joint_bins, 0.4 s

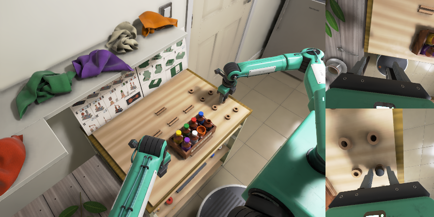R joints 83 60 -92 114 -97 84 -127, 521 -303 39, 0 0 -100, 1 -100 0, 40. L joints 133 68 -124 133 106 -85 60, 407 305 184, 0 0 -100, 1 -100 0, 80. Torso joints 554. Base. Camera 163 466 953, 47 -40 -79, -68 -74 -3

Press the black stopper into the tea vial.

128 128 128 128 128 128 128 30 128 128 128 128 128 128 128 186 128 128 128 128
